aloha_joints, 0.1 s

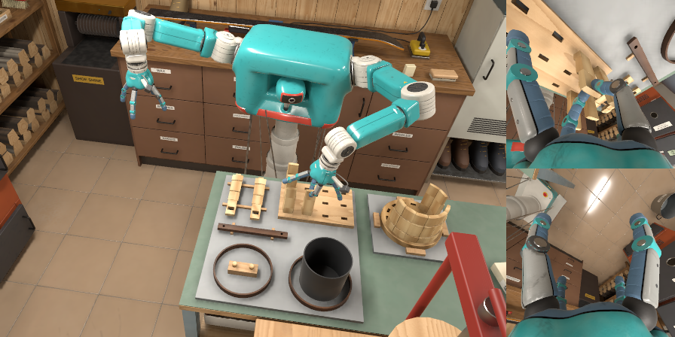R joints 97 85 -73 92 -71 104 -60, 441 -422 291, -1 -1 -100, -1 -100 1, 126, tips 0 -73 123, 72 0 123, 0 72 123, -72 0 123. L joints 98 53 -94 88 -66 66 55, 520 167 138, 3 -23 -97, 99 12 0, 6, tips 0 10 122, 92 0 112, 0 -9 122, -93 0 112. Torso joints 465. Base. Camera 1431 164 1060, -71 -15 -69, -25 97 5
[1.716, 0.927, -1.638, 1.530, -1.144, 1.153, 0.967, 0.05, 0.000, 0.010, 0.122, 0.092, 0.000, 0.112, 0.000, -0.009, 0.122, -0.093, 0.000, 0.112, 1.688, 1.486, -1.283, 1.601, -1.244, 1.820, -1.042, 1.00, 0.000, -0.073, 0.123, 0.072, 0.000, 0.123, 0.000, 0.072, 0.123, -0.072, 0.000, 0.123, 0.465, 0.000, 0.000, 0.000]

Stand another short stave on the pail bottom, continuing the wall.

[1.730, 0.933, -1.630, 1.528, -1.134, 1.171, 0.966, 0.00, 0.000, -0.015, 0.103, 0.086, 0.000, 0.116, 0.000, 0.024, 0.093, -0.087, 0.000, 0.116, 1.688, 1.487, -1.283, 1.602, -1.244, 1.820, -1.042, 1.00, 0.000, -0.073, 0.123, 0.072, 0.000, 0.123, 0.000, 0.072, 0.123, -0.072, 0.000, 0.123, 0.465, 0.000, 0.000, 0.000]
